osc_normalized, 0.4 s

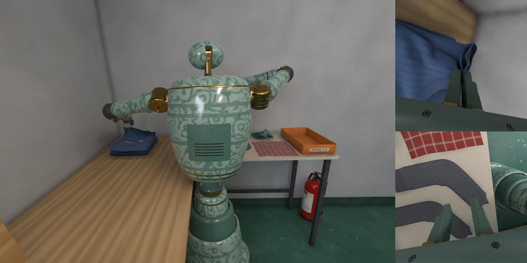R 408 -207 1057, -11 -8 -99, -99 -4 11, 30. L 538 653 944, 66 29 -69, 72 1 69, 5. Base. Camera -867 -11 1357, 95 7 -31, 6 -100 -4

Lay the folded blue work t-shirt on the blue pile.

[0.000, 0.000, 0.000, 0.000, 0.000, 0.000, 0.46, 0.117, 0.035, -0.134, 0.007, 0.218, 0.025, 1.00, 0.000, 0.000, 0.000]
